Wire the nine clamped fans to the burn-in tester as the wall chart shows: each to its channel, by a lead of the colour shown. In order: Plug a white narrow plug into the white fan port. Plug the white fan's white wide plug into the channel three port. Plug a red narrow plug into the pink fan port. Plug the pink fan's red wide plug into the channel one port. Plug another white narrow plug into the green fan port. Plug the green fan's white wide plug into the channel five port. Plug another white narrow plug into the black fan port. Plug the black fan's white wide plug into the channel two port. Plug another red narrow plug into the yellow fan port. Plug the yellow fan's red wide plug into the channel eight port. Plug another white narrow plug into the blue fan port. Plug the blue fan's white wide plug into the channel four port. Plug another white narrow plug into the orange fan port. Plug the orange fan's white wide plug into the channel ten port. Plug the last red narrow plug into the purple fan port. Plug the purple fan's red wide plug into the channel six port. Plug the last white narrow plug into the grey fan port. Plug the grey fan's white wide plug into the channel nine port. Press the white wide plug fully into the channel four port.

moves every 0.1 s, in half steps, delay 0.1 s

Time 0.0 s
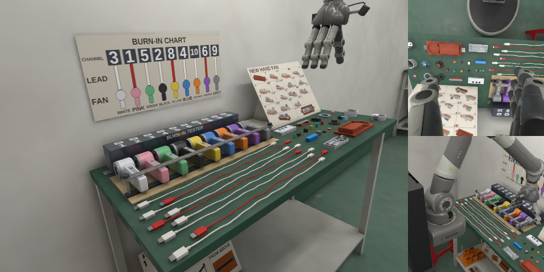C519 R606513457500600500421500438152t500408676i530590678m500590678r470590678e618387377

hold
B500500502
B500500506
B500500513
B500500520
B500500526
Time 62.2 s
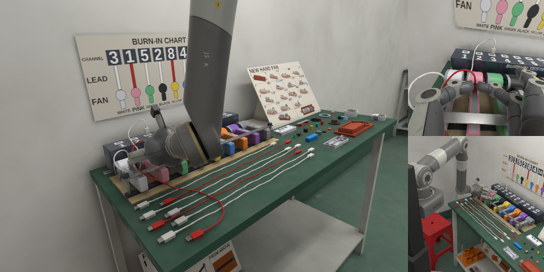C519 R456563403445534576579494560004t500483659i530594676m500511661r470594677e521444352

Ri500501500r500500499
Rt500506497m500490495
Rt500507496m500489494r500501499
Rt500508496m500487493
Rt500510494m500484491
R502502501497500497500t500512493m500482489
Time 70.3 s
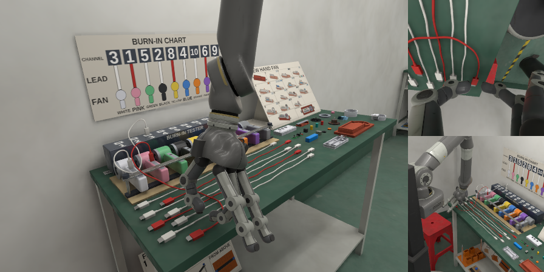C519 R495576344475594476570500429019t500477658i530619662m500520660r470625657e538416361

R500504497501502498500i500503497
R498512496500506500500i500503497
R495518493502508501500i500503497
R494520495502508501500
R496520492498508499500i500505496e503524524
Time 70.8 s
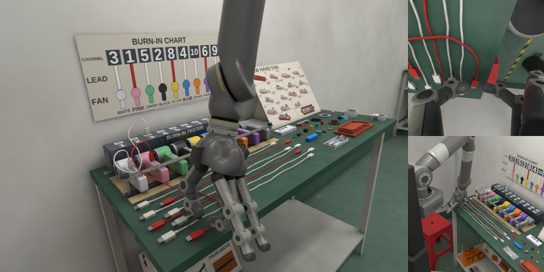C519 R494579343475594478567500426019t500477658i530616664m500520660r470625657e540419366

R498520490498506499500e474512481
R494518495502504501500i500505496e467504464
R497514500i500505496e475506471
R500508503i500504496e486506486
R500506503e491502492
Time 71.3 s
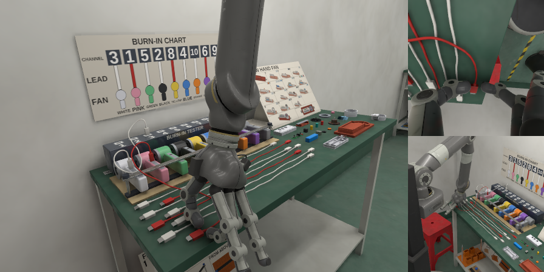C519 R493584342474594478564500423019t500478658i530621660m500520660r470625657e536424364

Ri500504496e494502495
hold
Rt500499501
Rt500504501i500504496m500496501
hold
Rm500496501
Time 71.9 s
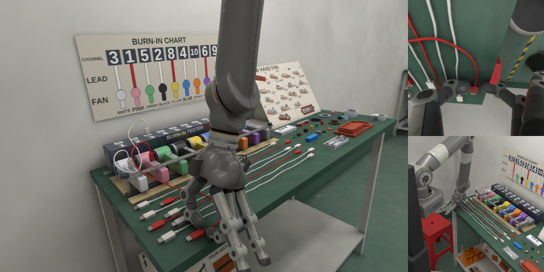C519 R493584342473594479564501423018t500478657i530621660m500520660r470625657e535424363

Rt500503500m500495500
Rt500503500m500495500
Rm500495500
R501504498t500499500i500504496m500499500
Rt500501499i500502498m500496498r500496503
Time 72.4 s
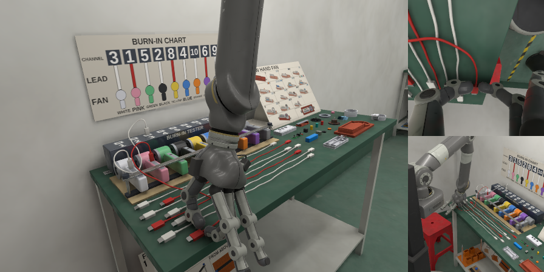C519 R493584342473594479564501423009t500482658i530620661m500514660r470625657e535424363

Rt500502498i500497502m500495497r500493506
R500502500t500502499i500494505r500492506
R500498500t500503499i500494505m500495498r500492506
R500490500i500496503r500492506
R500484500i500497502r500492505
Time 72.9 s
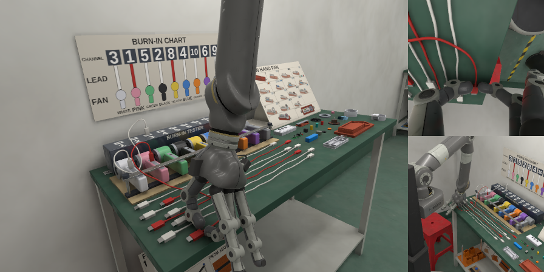C519 R493584342474594479564501423009t500481657i530613667m500514659r470616663e535423363

R501478498t500502499i500499500m500498499r500492505
R501476498i500503498r500493504
R500480500t500502500i500503498r500498502
R500488500i500501499r500501500
R500494500i500503498r500503499
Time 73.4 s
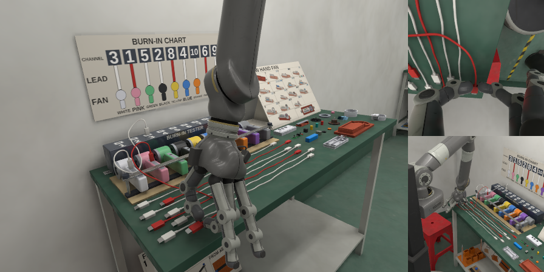C519 R493579342474594479564501423009t500482657i530613667m500514660r470606670e540420367

hold
R500500500t500502499i500501499m500497499r500502499
Ri500501499
R500498500t500503498m500496498
R499486502503496500500t500504498i500495503m500494498r500497502
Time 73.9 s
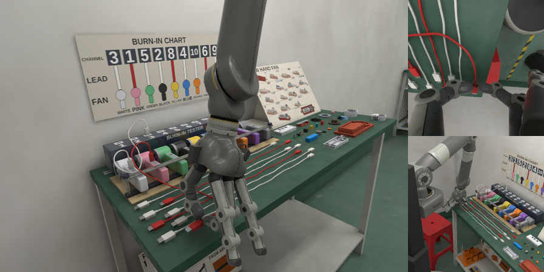C519 R493578342474594479564501423008t500482658i530614666m500514660r470610669e542420368

R496468505510492501500i500492505m500494497r500495503
R494442508517486501500i500492505m500493497r500494504e516446472
R490422505523480501500t500505497i500492505m500492496r500494503e539440488
R491412511526478501500t500506497i500492505m500491495r500495503
R491410514526476501500t500507496i500492504m500489494
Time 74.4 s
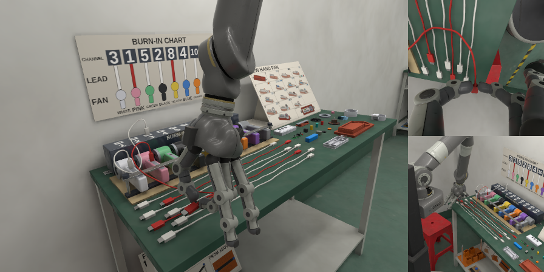C519 R492566343475596487572510431008t500482658i530606670m500513660r470604672e547409365

R487414512527476499500t500508495i500494503m500488493r500496502
R483418517528476500500t500509495i500496502m500486493r500497501
R479428522527476499500i500496502m500486492
R474436528527478499500t500510495m500485492r500497501
R467446535528480498500r500496501
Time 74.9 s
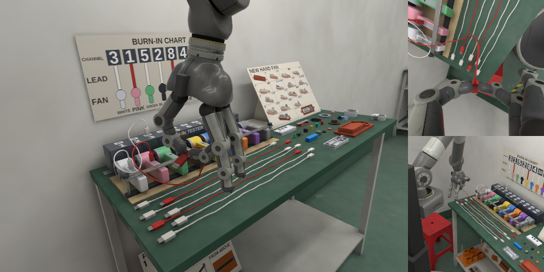C519 R488543349475596507585526454008t500482658i530597675m500513660r470598675e558393357

R462456541529480496500
R459466549531480497500
R453474555531480497500
R450482560532482496500e475516495
R447490563532484496500
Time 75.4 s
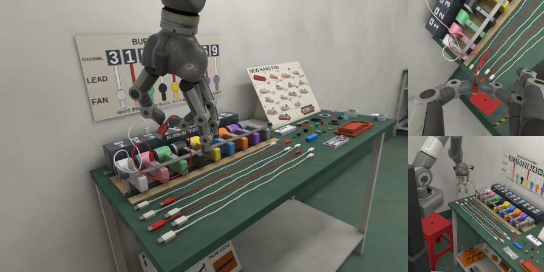C519 R477531362474592528593532481008t500482658i530595676m500513660r470594676e556390351

R446494567532484496500
R443492567532482496500
R443492567532482496500
R446494567532482496500
R446496567534482497500e465536504
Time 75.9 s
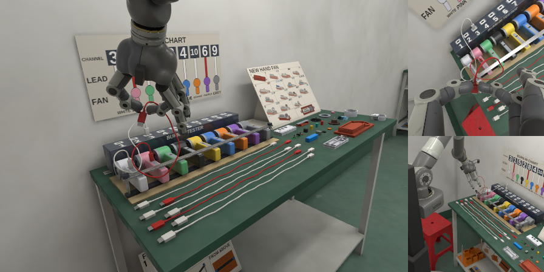C519 R462528380472582550595529506008t500482659i530595676m500513660r470594676e547398351

R446496567534482497500e465540507
R448496568531482497500
R448496568531482497500
R449502564531484497500
R451508561531484497500
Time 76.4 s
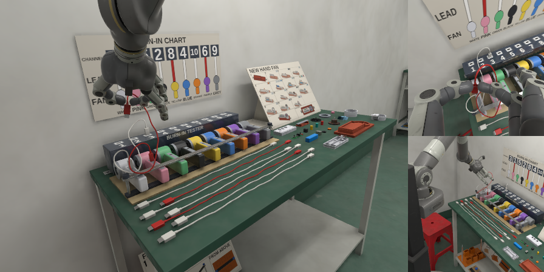C519 R447526400465566567593519530008t500482659i530595676m500513660r470594676e538408352

R455516556528484498500
R459524554527486496500
R461532549524488497500e470568514
R463540544523488498500
R467548543521490497500
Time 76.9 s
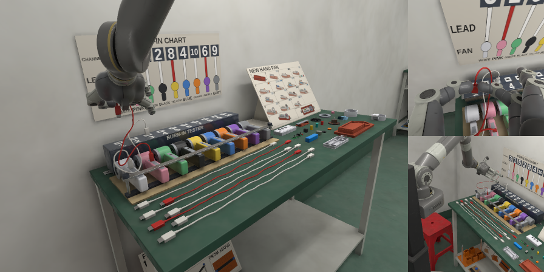C519 R434531415458549576589505546008t500482659i530595676m500513660r470594676e529424354

R472552539519490496500
R474552533518492497500
R478548529514492499500
R485544521511494499500
R493538515
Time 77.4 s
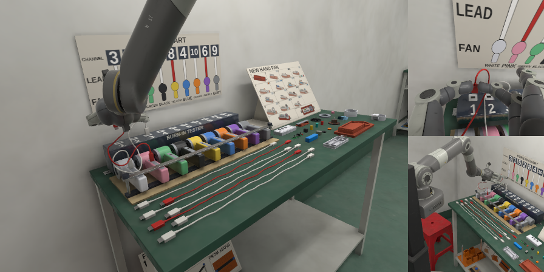C519 R426543426453537580585493553008t500482659i530595676m500513660r470594676e522444355

R498532506503498500500
R499524502t500509494i500499500m500488493
R501518498t500506496i500498500m500492496r500499501
R500512500t500505497i500499500m500493497
Rr500500501
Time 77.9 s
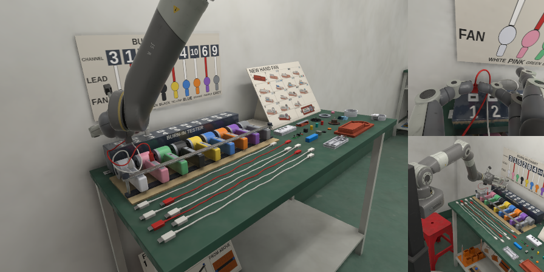C519 R424550428452534581584491553008t500482658i530594677m500513660r470594676e521453355

Rt500506496i500501500m500492495
Rt500507496m500490495
Rm500489494r500499500
Rt500509495m500486492
R500502500t500507496m500489494
R500506500t500508495m500488493
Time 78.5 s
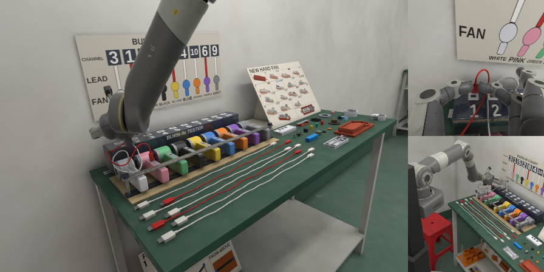C519 R424551428452534581584491553008t500482658i530595676m500514661r470595676e521454355

R498510499t500507496m500489494
R497512500
R499512502
R500512500
R500510500
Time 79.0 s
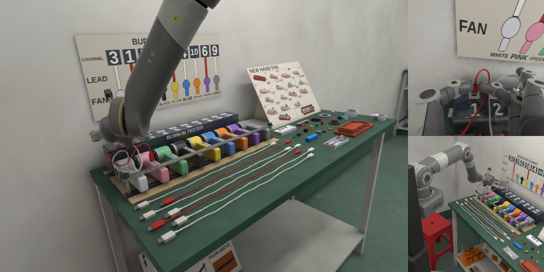C519 R424554428452534581584491553008t500482658i530595676m500514661r470595676e520456355

hold
R500506500t500508495m500488493
Rt500509495m500486492
Rt500510494m500485491
hold
Rt500511493m500483489
R499504502496500499500t500512493m500481488
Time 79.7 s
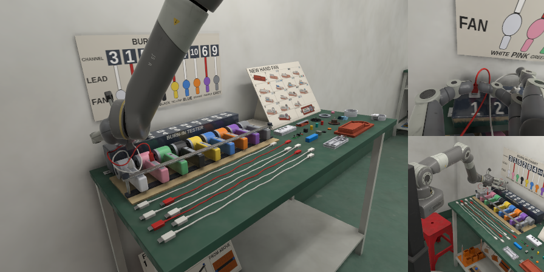C519 R424555427452534581584491553008t500482658i530595676m500514661r470595676e520457355

R500504503491500495500t500513493m500480488
R500502503484500491500
R500502503478502486500
R502502504475502484500t500511494m500482490
R500502503473502482500t500512493m500480488
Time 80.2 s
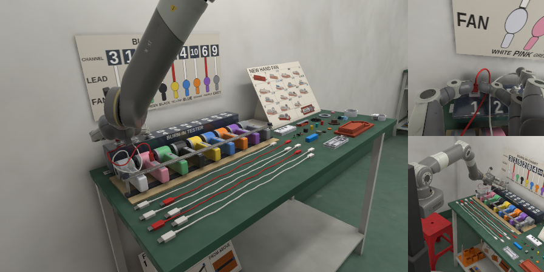C519 R424555428456546577584491553008t500483658i530595676m500514661r470595676e522453357

R500502503473502482500
R499502504473502482500
R499502504473502482500
R500502503473502485500
R502506504478502486500
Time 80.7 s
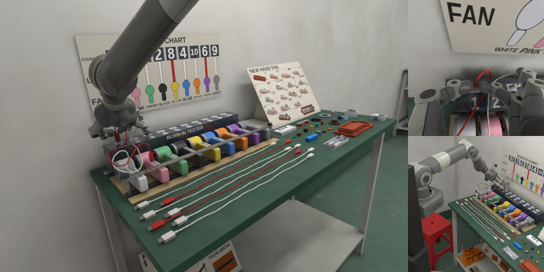C519 R424555428467570563584491554008t500482658i530594676m500514661r470595676e526451363

R500510503483502489500
R500516503490502494500
R503522503
R503526503498500499500
R502528501
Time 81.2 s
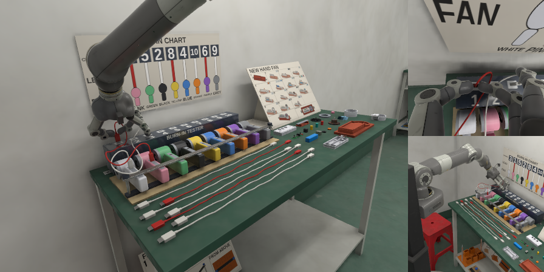C519 R424556428473580553584492554008t500482658i530594676m500514661r470595676e527458366

R502528501
R502522501
hold
hold
hold
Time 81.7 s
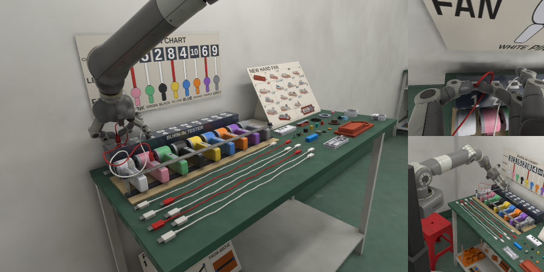C519 R424558428474581553584492554008t500482658i530595676m500514661r470595676e527459366

R502518501
R502514501
R502508501
R500502500
R500498500
R500496500
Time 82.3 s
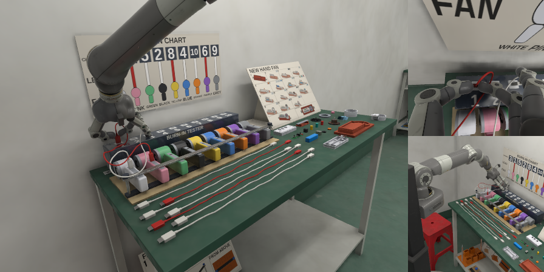C519 R424558428474581553584492554008t500482658i530595676m500514661r470595676e527459366

hold
R499496502
hold
Rm500481489
Rt500511494i500499500m500483490
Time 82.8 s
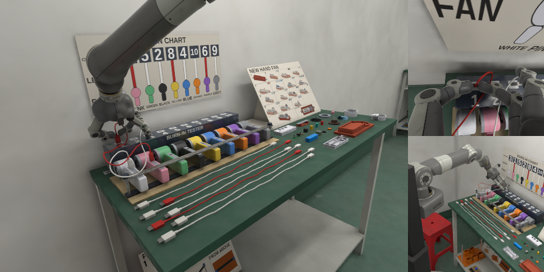C519 R424557428474581553584492554008t500482659i530594676m500514661r470595676e527458366

Rt500509495m500486492
Rt500506496i500507496m500491494r500507497
R500500500t500499498i500520489m500500497r500520489
Rt500495499i500521488m500507499r500522486
Rt500494499i500523485m500508499r500522484
Ri500520484r500514489
Ri500511491m500503500r500507494
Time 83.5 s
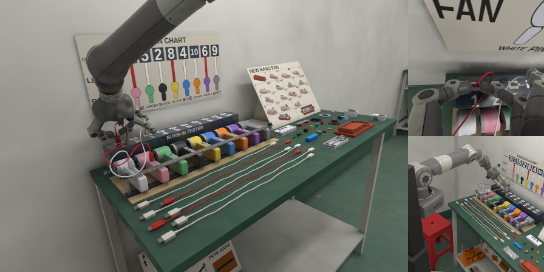C519 R424557428474581553584492554015t500479658i530615665m500518660r470616663e527458366

Ri500503497r500503497
R501494496
R505486491t500500501r500501499
R509472484r500500501
R514460478t500496500m500504500r500500501
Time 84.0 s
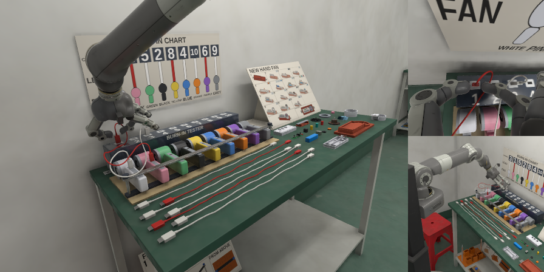C519 R424556427474581553584492554021t500476657i530625657m500521660r470624657e528456366

R528454479t500487502m500513501r500500501
R545454483t500486503m500514503
R563458490t500489502
R575462495501500498500r500501499
R574468497503496500500
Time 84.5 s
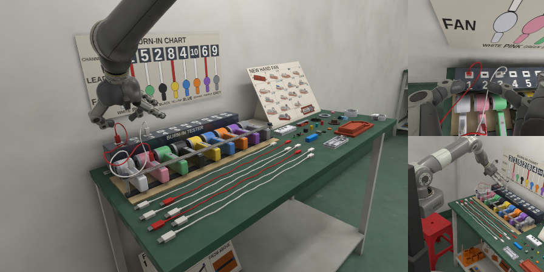C519 R434544423473580553584492554046t500465660i530625657m500534662r470623658e534435368

R567472499506490500500m500501500e543432508
R557480501508486499500
R549488504513480500500
R540494505516476503500e521462491
R534498503516474503500e528476508
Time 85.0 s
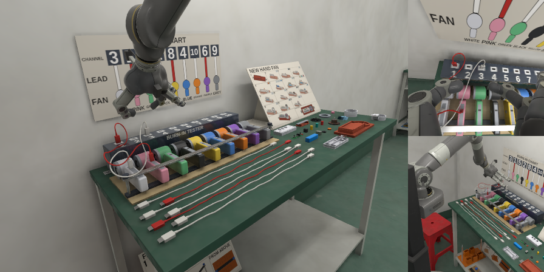C519 R451537423466576556577488563050t500462660i530625657m500536663r470623658e545417369

R533500502519472503500e541490529
R533500507520470504500e550498543
R533498507519468506500e556504548
R535498506519468506500e560508550
R535498506519470506500e562514550
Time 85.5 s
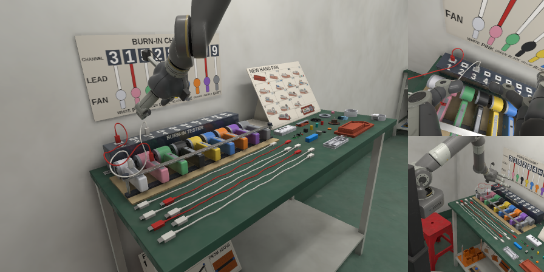C519 R461536424448564557558477578050t500462660i530625657m500536663r470623658e556413376

R535498506517470504500e564516549
R540502505517470501500
R547504503515472497500
R554506501512474492500
R562508500510474488500
